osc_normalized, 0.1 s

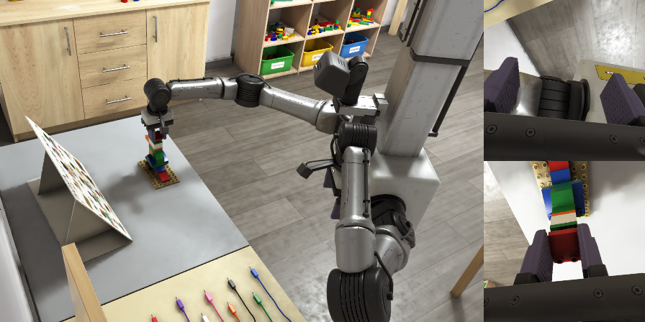R 675 -304 166, 0 0 -100, 86 50 0, 30. L 199 222 427, 1 1 -100, 1 -100 -1, 94. Base. Camera 526 1004 1182, -9 -76 -64, -99 2 11

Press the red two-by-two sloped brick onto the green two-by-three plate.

[0.000, 0.001, -0.012, 0.000, 0.000, 0.000, 1.00, 0.000, 0.000, 0.000, 0.000, 0.000, 0.000, -1.00, 0.000, 0.000, 0.000]
